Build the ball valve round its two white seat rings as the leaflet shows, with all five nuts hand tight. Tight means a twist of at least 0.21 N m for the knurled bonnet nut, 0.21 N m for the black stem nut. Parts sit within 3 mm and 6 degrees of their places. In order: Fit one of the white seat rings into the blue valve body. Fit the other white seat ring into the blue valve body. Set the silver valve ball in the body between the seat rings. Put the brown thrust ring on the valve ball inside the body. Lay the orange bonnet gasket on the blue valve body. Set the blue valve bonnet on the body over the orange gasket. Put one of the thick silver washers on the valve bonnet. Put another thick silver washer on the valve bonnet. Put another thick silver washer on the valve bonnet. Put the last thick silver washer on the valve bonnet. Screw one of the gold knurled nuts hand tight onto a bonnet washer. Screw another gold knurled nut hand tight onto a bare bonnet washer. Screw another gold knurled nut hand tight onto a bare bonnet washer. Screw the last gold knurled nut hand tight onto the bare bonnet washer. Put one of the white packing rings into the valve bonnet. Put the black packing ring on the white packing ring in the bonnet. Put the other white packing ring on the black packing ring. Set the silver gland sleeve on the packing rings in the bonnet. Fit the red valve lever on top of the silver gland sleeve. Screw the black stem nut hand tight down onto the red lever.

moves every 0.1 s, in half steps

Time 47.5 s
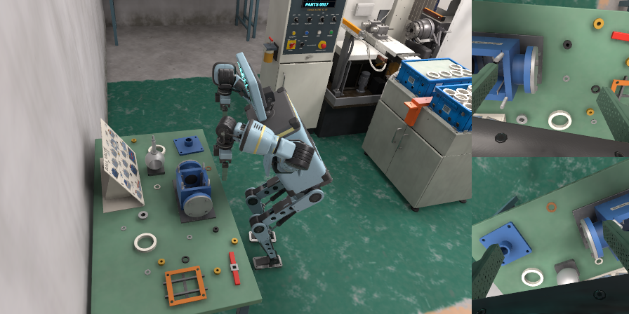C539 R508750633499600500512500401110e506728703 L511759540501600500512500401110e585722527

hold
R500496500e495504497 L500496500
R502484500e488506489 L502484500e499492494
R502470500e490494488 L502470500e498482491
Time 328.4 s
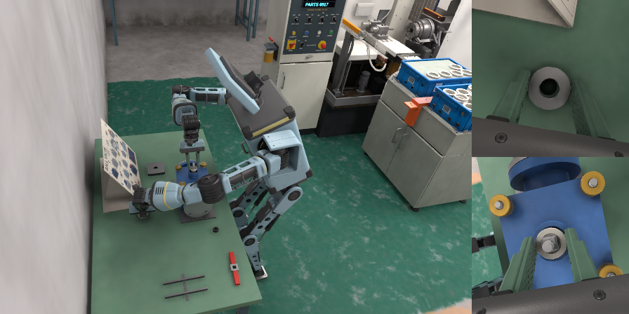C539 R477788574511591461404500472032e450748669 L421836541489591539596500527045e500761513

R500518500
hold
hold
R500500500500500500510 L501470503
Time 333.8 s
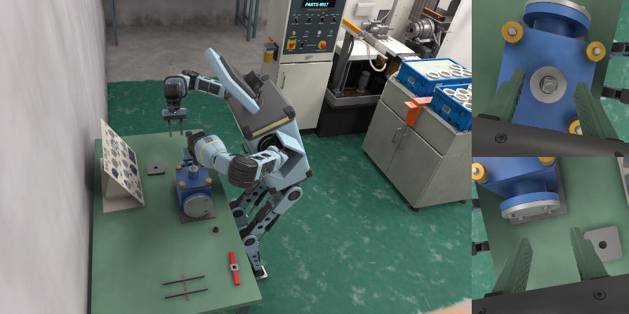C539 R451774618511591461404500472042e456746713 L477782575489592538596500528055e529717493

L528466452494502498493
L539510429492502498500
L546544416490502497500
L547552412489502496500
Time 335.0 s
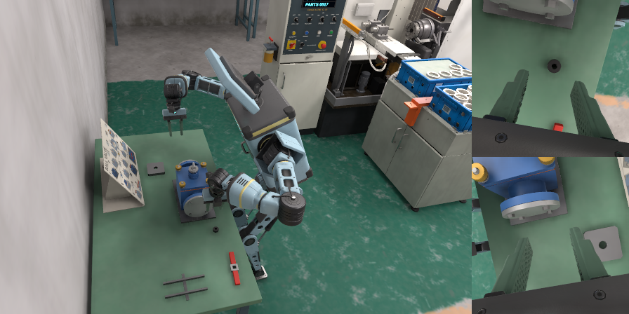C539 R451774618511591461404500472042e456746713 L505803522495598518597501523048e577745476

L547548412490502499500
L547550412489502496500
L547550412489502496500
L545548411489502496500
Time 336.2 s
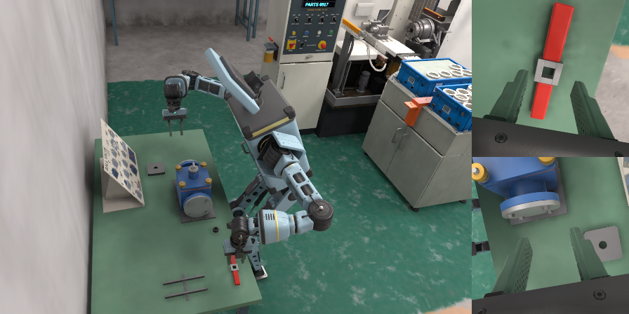C539 R451774618511591461404500472042e456746713 L530829475500600500598500519048e606759484

hold
L497520497
L495542494e482486490
L499546497e480484490
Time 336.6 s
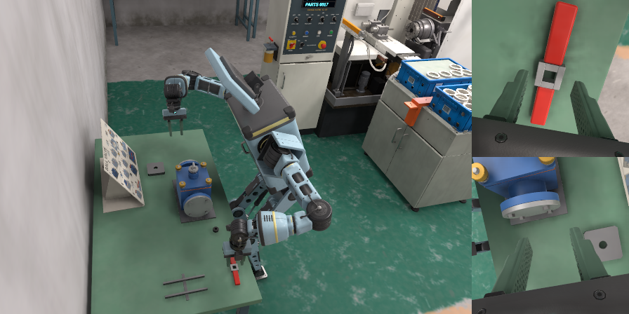C539 R451774618511591461404500472042e456746713 L530834475500600500598499519048e604758483

L498538499e484486491
L500524500e491492495
hold
hold
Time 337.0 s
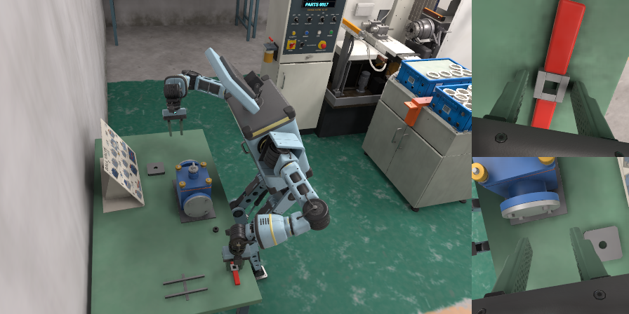C539 R451773618511591461404500472042e456746713 L530839475500600500598500519048e601756482

L500500500500500500460
L500500500500500500460
L500500500500500500460
L500500500500500500469
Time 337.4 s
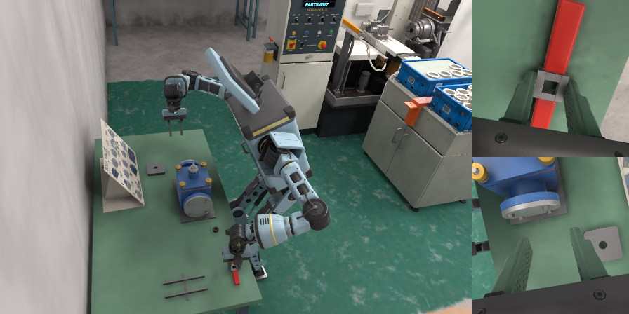C539 R451774618511591461404500472042e456746713 L530839475500600500598500519031e601756482

hold
hold
L499470502
L498440506500498500500
L491420522
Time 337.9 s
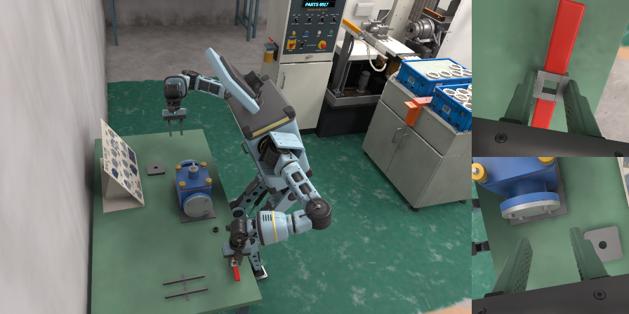C539 R451774618511591461404500472042e456746713 L529831476500600500598500520031e604756483

L483414541500498500500
L472424560
L463440576500498500500e469494486
L460450586e454492481
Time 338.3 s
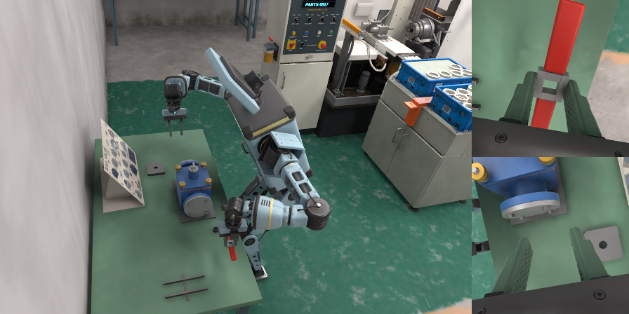C539 R451774618511591461404500472042e456746713 L523815490500600499598501521031e601755482

L459454590500498500500
L460454588
L460456588503498499500
L459456590
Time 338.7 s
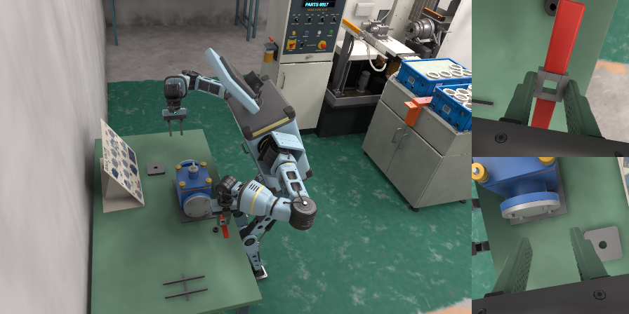C539 R451774618511591461404500472042e456746713 L514805510500600500597500523031e586750477

L459456590
L460454588500498500500e401454494
Re501496503 L460454588e398446505
L460454588502498501500e397446514
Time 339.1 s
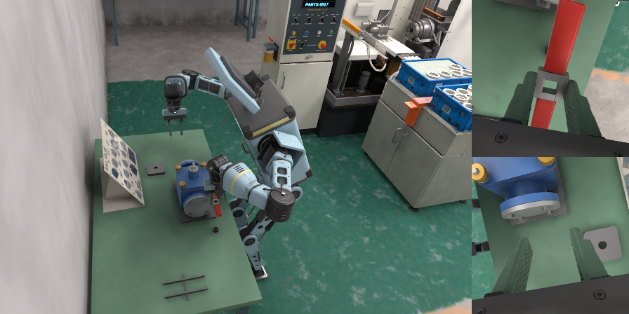C539 R451774618511591461404500472042e457746713 L505795530500600499597500524031e564740476

L461456588e398450522
L460454588500498500500e398448531
L460456588500496500500e401446542
L460454588
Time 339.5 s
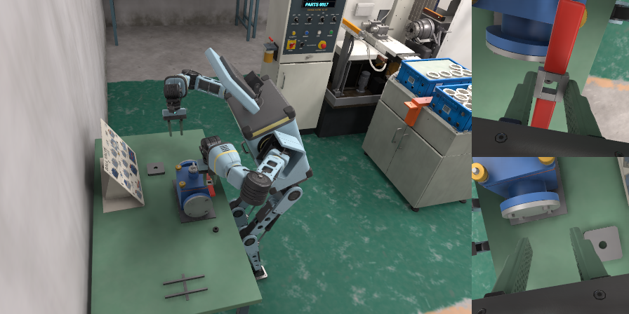C539 R451774618511591461404500472042e457746713 L496785549500600499597500526031e541728483

L460454588
L460456588502498501500e430422574
L460456588e452396585
L461456582500498500500e462408587
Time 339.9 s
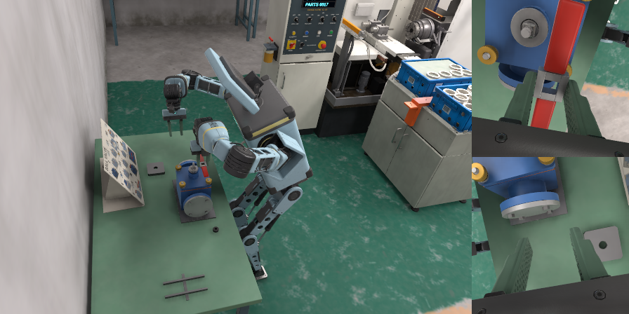C539 R451774618511591461404500472042e457746713 L487775569500600499596500527031e525711499

L467462571500498500500e469434576
L478478541e484466543
L494492513
R501500498
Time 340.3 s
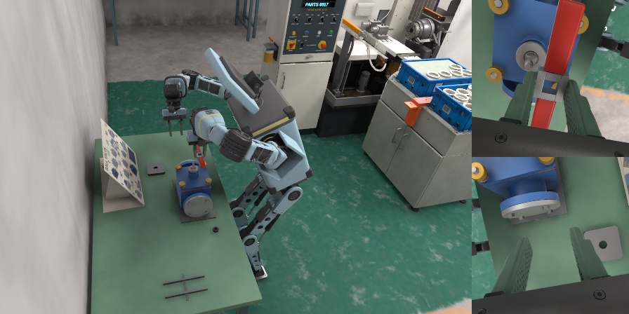C539 R451774618511591461404500472042e456746713 L484772577500600500596500528031e520702510

hold
L496500499
L485510495
L472522489
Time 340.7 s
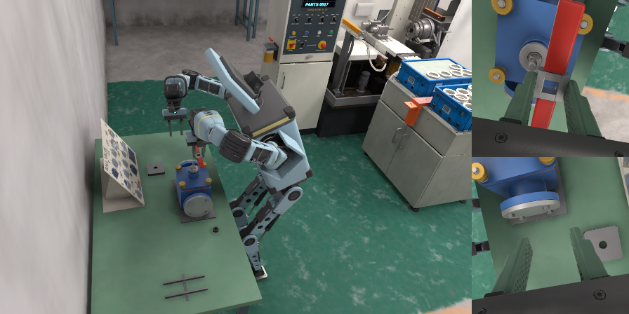C539 R451774618511591461404500472042e457746713 L482773576500600500596500528031e520703510

L468524488500502500500
L471520491
L485512495
hold
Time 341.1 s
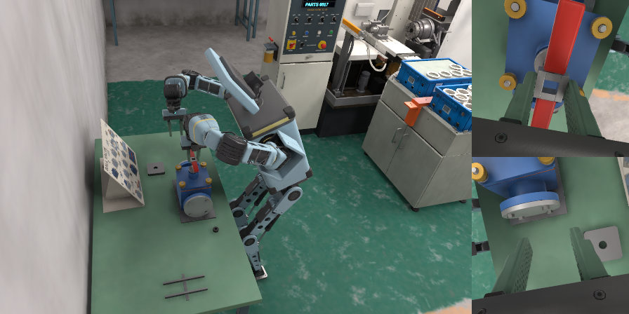C539 R451774618511591461404500472042e457746713 L477777574500600500596500527031e517707510

hold
L500500500
L500504500
L500508500
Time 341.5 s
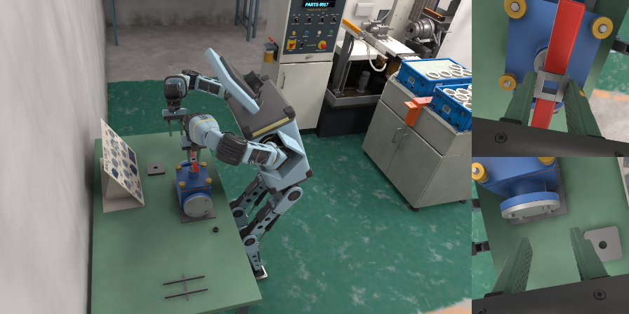C539 R451774618511591461404500472042e457746713 L477778574500600500596500527031e517707510

L500510500
L500512500
L500512500
L500510500
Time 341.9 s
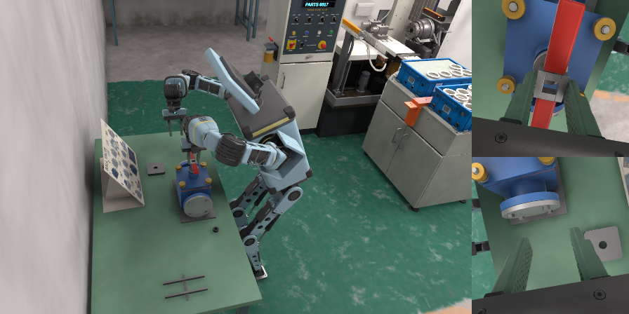C539 R451774618511591461404500472042e457746713 L477780574500600500596500527031e516708509

L500510500
L500510500
L500510500
L502510501
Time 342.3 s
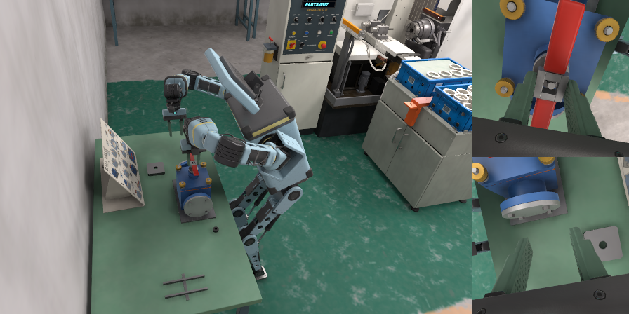C539 R451774618511591461404500472042e457746713 L477783574500600500596500527031e515709509

L502510501
L500510500
L500512500
L500512500
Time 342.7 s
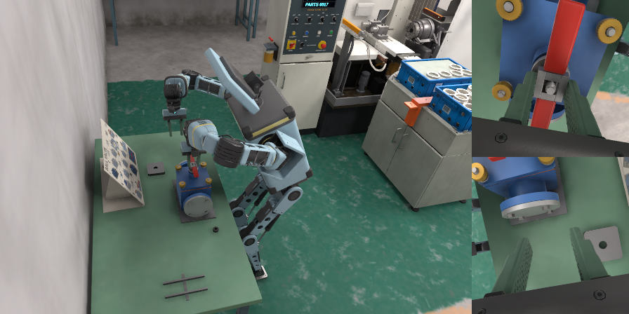C539 R451774618511591461404500472042e457746713 L477785574500600500596500527031e515710509

L500510500
L500510500
L500510500e496500505
L500508500e499496504
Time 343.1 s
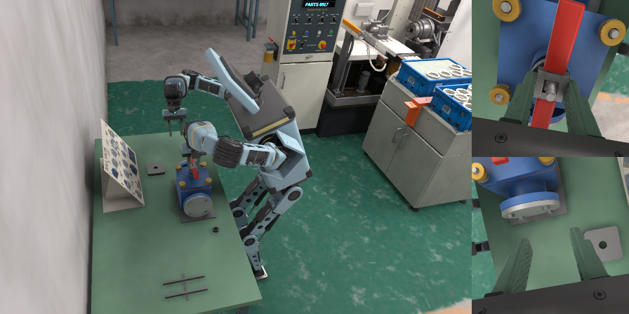C539 R451774618511591461404500472042e457746713 L477787574500600500596500527031e514711510

L500504500
hold
hold
L500500500
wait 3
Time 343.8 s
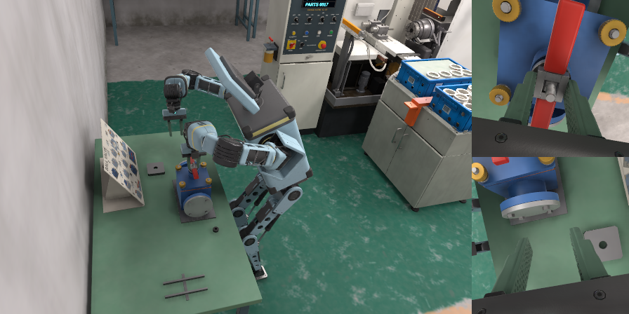C539 R451774618511591461404500472042e457746713 L477788574500600500596500527031e514710510

R507488490485500495497 L500500500500500500510
R519480479467500492500 L500496500
R535502463448500486500 L500472500
R550530449433500481500 L503446497500502500500
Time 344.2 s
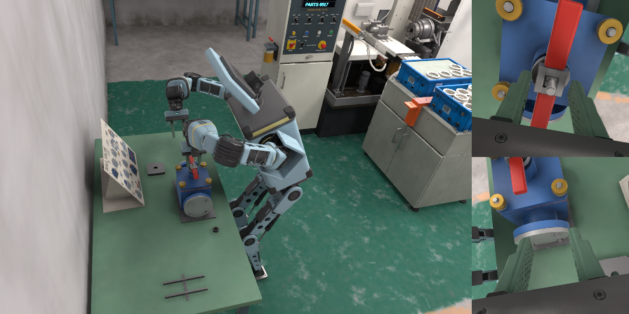C539 R457774612519574436404500472039e459752718 L477783574500600500596500527041e515709510

R557542445427502479500 L516442476500510500500
R557538447427502479500 L530454451500520500503
R546530456438502483500e540588521 L544482428500526500500
R531522470456502488500e531568508 L553510414500528500500e573526429
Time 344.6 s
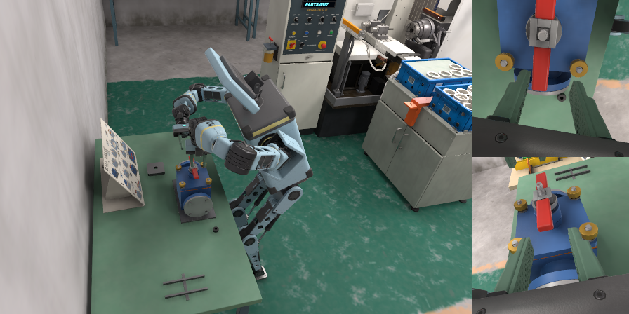C539 R467781601526533409404500473039e468773726 L484776562500600500599500511044e525709500

R517514485477500493500e518542502 L553534414498526499500e574538431
R506506494490500497500e506516500 L551550420499526497500e568550438
R500500500498500499500e502502501 L546564427501528498500e564558443
R500500500 L543574432500528500500e564560451
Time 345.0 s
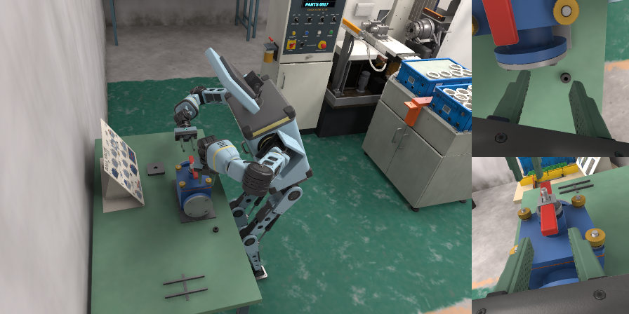C539 R469782600526526407404500473039e470778726 L495788544500600500600500490044e541720486

L538580439498526499500
L535584442498526499500
L535586444500528500500
L531588447500528500500
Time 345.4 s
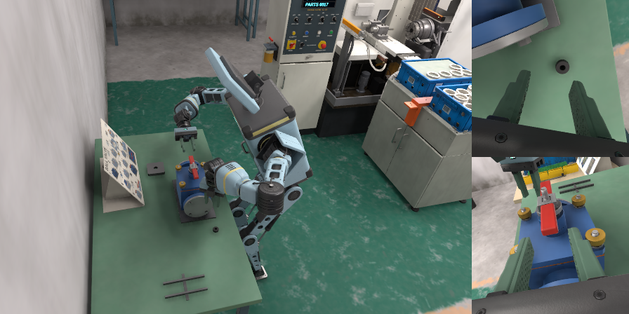C539 R469782600526526407404500473039e470778726 L503807531500600500595500470044e555734478

L527590454499526502500
L522590463497524501500e537558491
L514578477498520499500e516550495
L506558489500516500500e500530500
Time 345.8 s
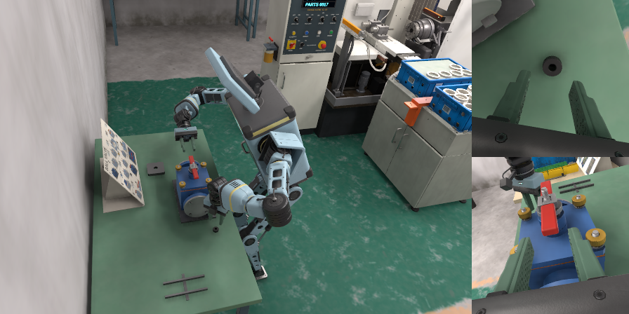C539 R469782600526526407404500473039e470778726 L507825525500600500589500454044e562746476

L501530496e497512501
L502510501e497504501
hold
hold
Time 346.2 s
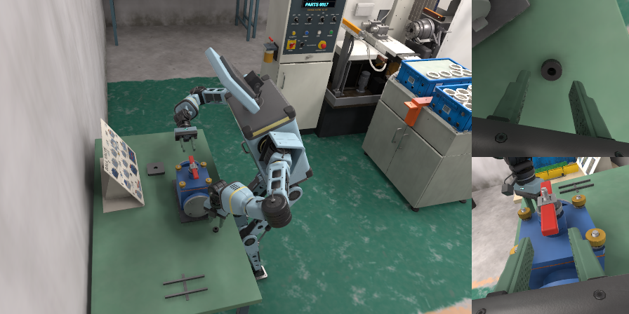C539 R469782600526526407404500473039e470778726 L507828525500600500588500452044e562747475

R504506482500496500500 L500522500
R508510463500494500500 L503546499
R509512457500494500500 L501552498e489524501
R511512464 L501542498500500500460
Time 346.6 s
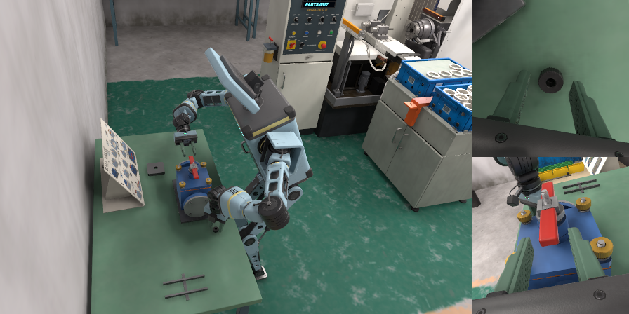C539 R470784593530526408405500469039e467781720 L507837524500600500588500452044e560750476

R510510468 L502524501500500500460
R508506473 L500508500500500500460
R505504485
R502502494
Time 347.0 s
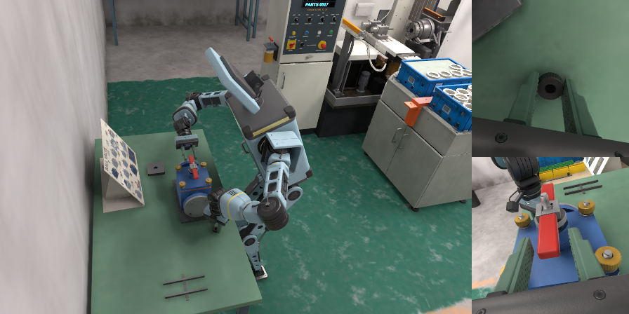C539 R472786588530526408405500469039e465782715 L508839525500600500588500452026e559752476

L500500500
R500500500500500500460
hold
hold
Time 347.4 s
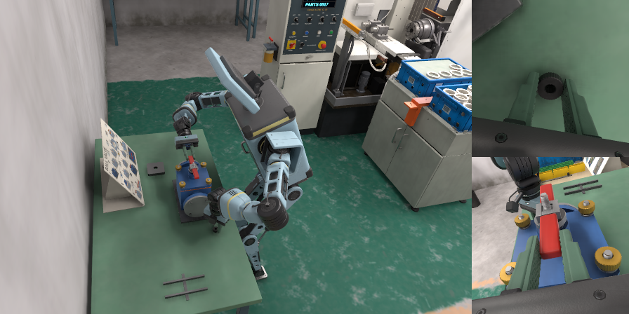C539 R472786588530526408405500469021e465782715 L508839525500600500588500452026e559752476

hold
hold
hold
L500466500
L500428500
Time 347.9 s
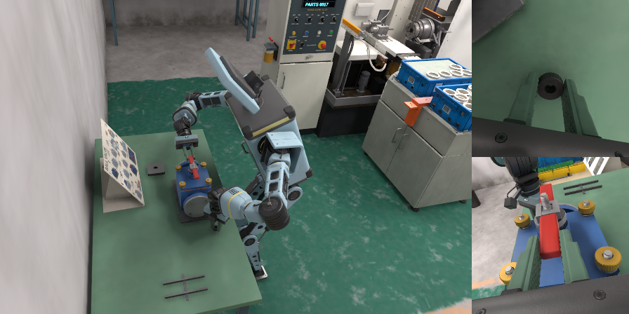C539 R472786588530526408405500469021e465782715 L507833524500600500588500452026e560751476

L499404502
L499394502500498500500
L498390506500490500500
L494392511501484498500e497466501
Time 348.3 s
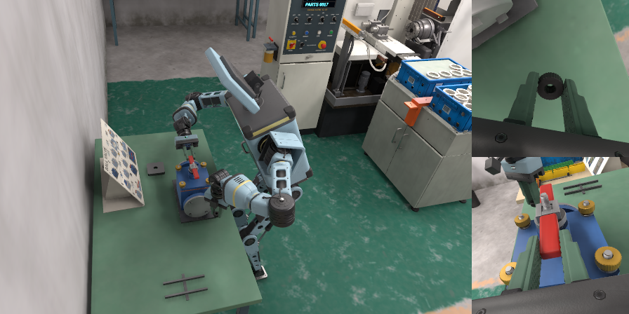C539 R472786588530526408405500469021e465782715 L507810525499600500590501456026e566746475

L486396523499480497500e472458504
L477402539498480499500e451452510
L465414556500480500500e430444516
L457428568501480498500e412438527
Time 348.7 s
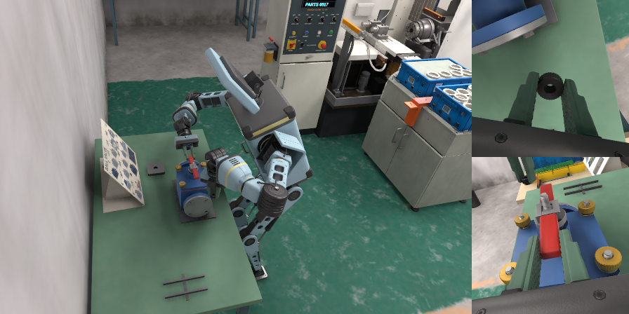C539 R472786588530526408405500469021e465782715 L501790535500600499596500471026e556735477

L450442579501480498500e403442534
L446452586502480501500e401446546
L445458587502480501500e408448553
L446460586500480500500e410450564
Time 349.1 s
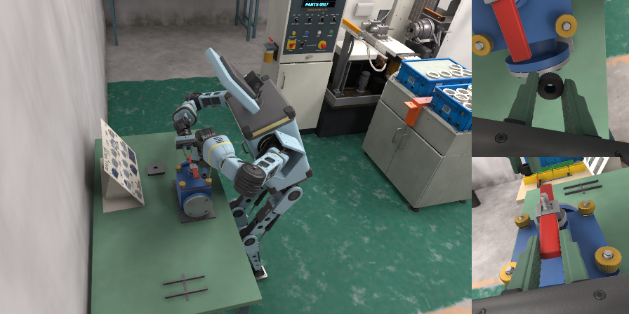C539 R472786588530526408405500469021e465782715 L490779554500600499599499486026e535723487

L445460587500482500500e418456566
L447462586501482503500e427462571
L452466577501482503500e441466567
L461470563502486501500e457472558
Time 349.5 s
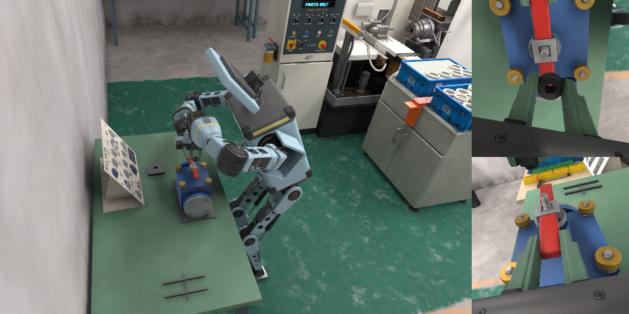C539 R472786588530526408405500469021e465782714 L479771572500600499600500499026e518714503

L476482536502492501500
hold
R500500500500500500500
hold
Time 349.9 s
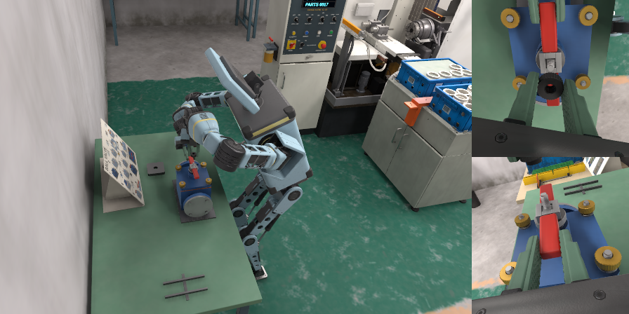C539 R472786588530526408405500469021e465782715 L477770575500600500600500502026e515712507

hold
L500502500
L500506500
L500510500
L500512500
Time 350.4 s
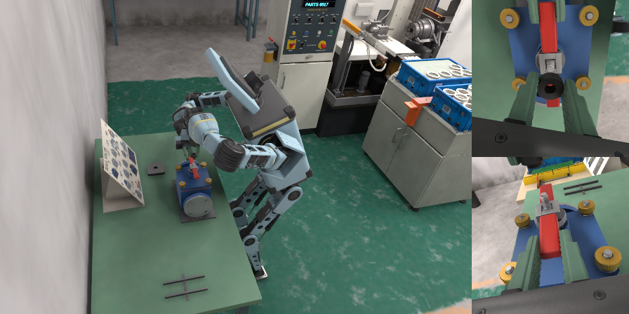C539 R472786588530526408405500469021e465782715 L477771575500600500600500502026e515712507

L500512500
L500510500
L501510498
L501512498
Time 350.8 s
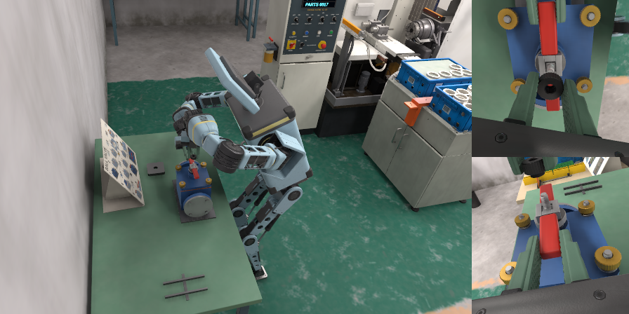C539 R472786588530526408405500469021e465782715 L477773575500600500600500502026e515713507

L500512500
L500510500
L500510500
L500512500
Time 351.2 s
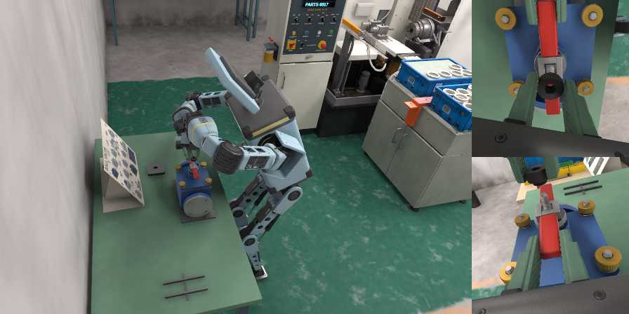C539 R472786588530526408405500469021e465782715 L477776574500600500600500502026e514714506

L500512500
L500510500
L500510500
L500512500
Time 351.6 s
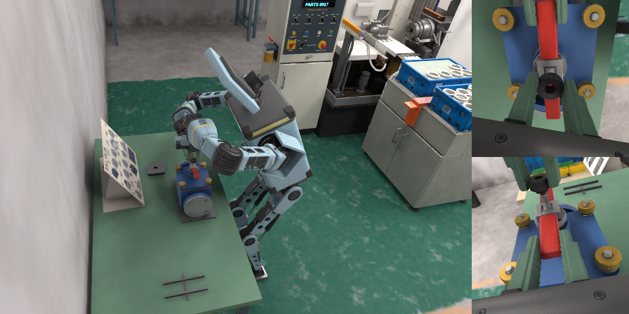C539 R472786588530526408405500469021e465782715 L477778575500600500600500502026e513716506

L500512500
L500510500
L500510500
L500512500
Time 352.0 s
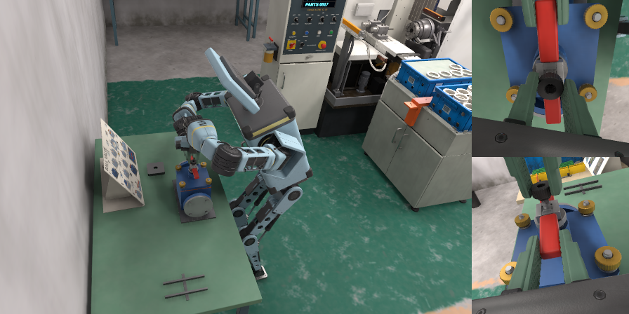C539 R472786588530526408405500469021e465782715 L477781575500600500600500502026e513717506

L500512500
L500512500
L500510500
L500508500
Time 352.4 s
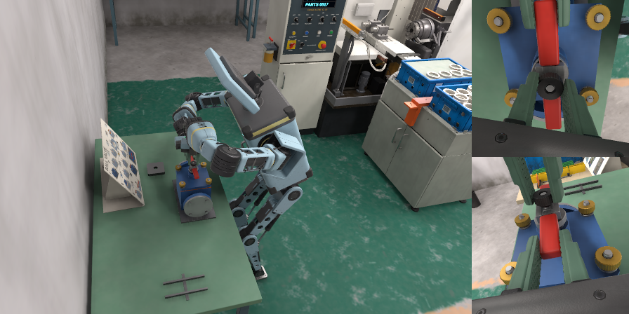C539 R472786588530526408405500469021e465782715 L477783575500600500600500502026e512718506

hold
L501508498
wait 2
L500506500498532499504
L500502500497564501500e496508499
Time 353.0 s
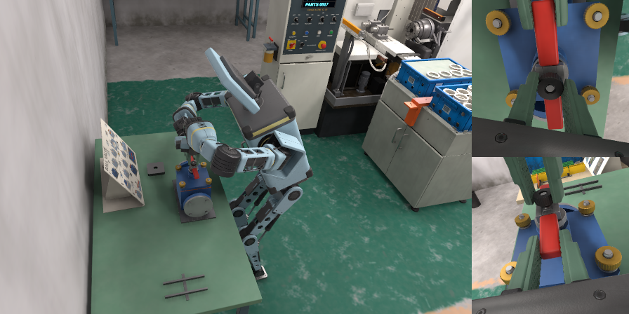C539 R472786588530526408405500469021e465782715 L477783575500600500600500499026e512719506

L500502500499586502500
L500502500500602500500
L500502500500608500500e495520494
L500502500499608502500
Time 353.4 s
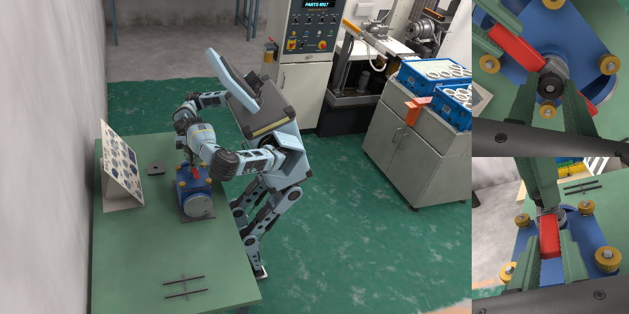C539 R472786588530526408405500469021e465782715 L477783575500600500569500428027e511722505

L500502500499608502500
L498502499498608499500e495518496
L498502499498608499500
L499502502500608500500
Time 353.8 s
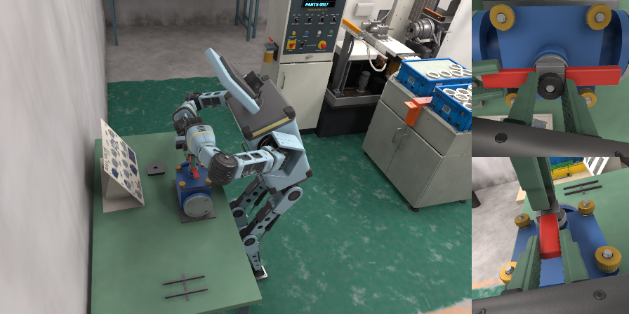C539 R472786588530526408405500469021e465782715 L477783575500600500494500400027e510727504

L500502500500608500500e496514499
R501500498 L500502500499608502500
L500502500499608502500
L499502502498606499500
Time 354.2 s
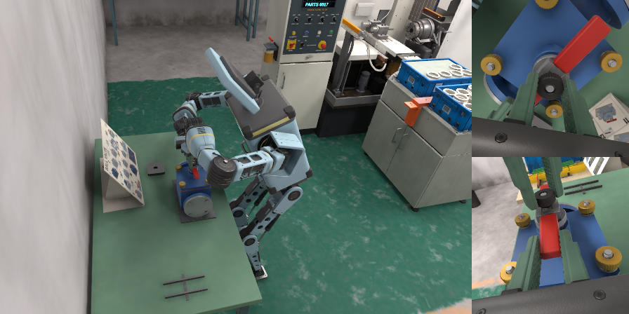C539 R472786588530526408405500469021e465782715 L477783575500600500423500437027e509731504

L499502502497606501500e492516504
L499502502499608502500
L500502500500608500500e498510499
L500502500500608500500
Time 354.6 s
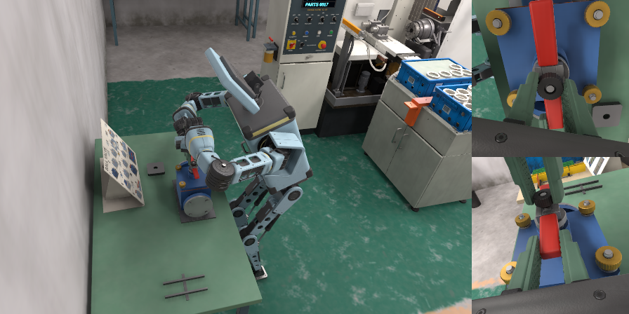C539 R472786588530526408405500469021e465782715 L477783575500600500401500513027e508734504

L499502502499608502500
L499502502499608502500
L499502502500608500500e495514503
L499502502500606500500
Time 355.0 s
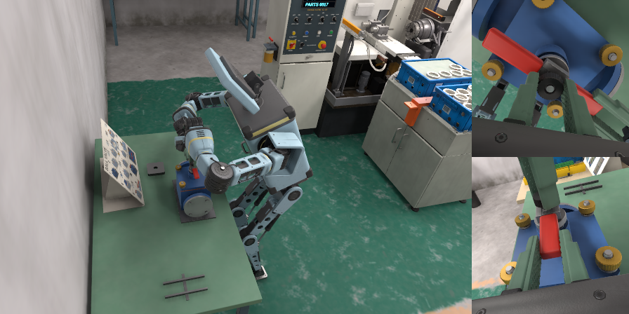C539 R472786588530526408405500469021e465782715 L477783575500600500442500582027e507737504

L501502503499606502500e497512501
L502502501499608502500
L500502500500608500500
L500502500498608499500e498510499
